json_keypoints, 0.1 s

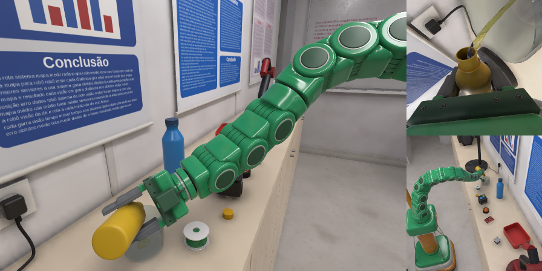R 758 397 119, 55 77 -33, -51 0 -86, 58. Camera 464 627 404, 43 -85 -32, -90 -45 -1
{"arm": {"points": [691.4, 304.7, 157.8, 777.5, 396.7, 152.3, 737.6, 397.0, 85.3]}}

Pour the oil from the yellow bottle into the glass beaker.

{"arm": {"points": [694.1, 302.1, 158.9, 779.7, 392.5, 150.6, 742.3, 397.0, 93.8]}}
